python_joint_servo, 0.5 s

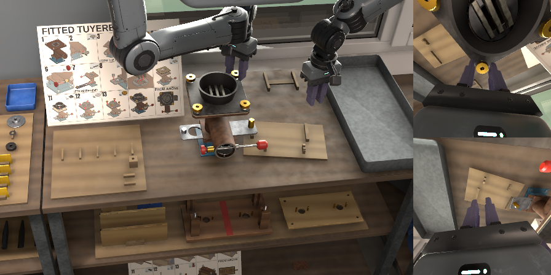R joints 17 68 -94 125 -24 -54 97, 98 -271 998, 0 0 -100, -24 97 0, 18. L joints 0 1 -67 92 39 -91 -18, 233 -73 1005, 0 -1 -100, 71 70 0, 33. Torso joints 736. Base. Camera -1114 289 2075, 71 -15 -69, -17 -98 4
right.servo_j([0.302, 1.192, -1.640, 2.182, -0.413, -0.942, 1.691])
right.gripper.move(0.018)
left.servo_j([-0.001, 0.021, -1.166, 1.607, 0.685, -1.585, -0.312])
left.gripper.move(0.033)
torso.move(0.736)
base.move(0.000, 0.000, 0.000)

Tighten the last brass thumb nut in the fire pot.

left.servo_j([0.013, -0.011, -1.200, 1.571, 0.931, -1.588, 0.025])
left.gripper.move(0.000)
